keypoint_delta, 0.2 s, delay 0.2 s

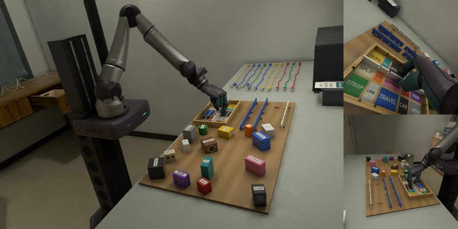R 144 485 1085, 6 100 -5, 86 -8 -50, 0, tips 15 39 124, 23 53 125, 6 54 125, -10 43 57, -21 39 55. Base. Camera 1300, -7 40 92, 99 17 0

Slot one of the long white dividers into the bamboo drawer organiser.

R500495500493501503505500496t500495500i500505500m500505500r500500499l500500500
